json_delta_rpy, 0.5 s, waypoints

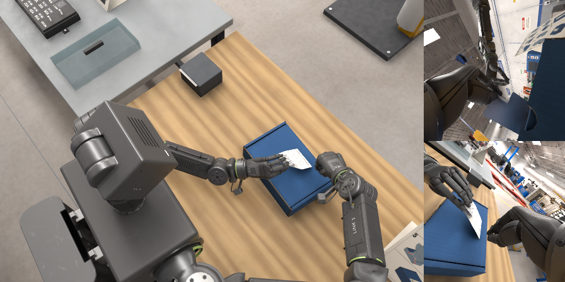R 548 -85 970, 6 20 -98, 31 93 20, 0, tips 12 35 104, 18 43 106, 3 41 105, -10 42 102, -23 44 92. L 479 -17 942, 95 -21 -23, -5 62 -78, 0, tips 11 -39 103, 18 -38 104, 3 -42 105, -10 -36 101, -23 -39 92. Base. Camera 89 -294 2034, 21 39 -90, 84 -54 -4

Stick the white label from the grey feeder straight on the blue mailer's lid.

{"right": {"position": {"x": -0.2, "y": -0.2, "z": 0.1}, "thumb": {"thumb_x": 0.7, "thumb_y": 3.6, "thumb_z": -1.3}, "index": {"index_x": -0.7, "index_y": -3.0, "index_z": -1.1}, "middle": {"middle_x": 0.1, "middle_y": -0.7, "middle_z": -0.3}, "ring": {"ring_x": 0.0, "ring_y": 0.8, "ring_z": 0.2}, "little": {"little_x": -0.2, "little_y": 0.2, "little_z": 0.0}}, "left": {"position": {"x": 0.1, "y": 0.2, "z": -17.6}, "rotation": {"roll": 0.4, "pitch": -0.5, "yaw": -0.4}, "thumb": {"thumb_x": 10.5, "thumb_y": -12.6, "thumb_z": -5.5}, "index": {"index_x": -1.4, "index_y": 7.1, "index_z": -3.1}, "middle": {"middle_x": 1.1, "middle_y": 12.3, "middle_z": -7.5}, "ring": {"ring_x": 0.0, "ring_y": 0.1, "ring_z": 0.0}, "little": {"little_x": 0.0, "little_y": 0.1, "little_z": 0.0}}, "base": {"forward": -0.1, "left": 0.0, "turn_left": 0.0}}
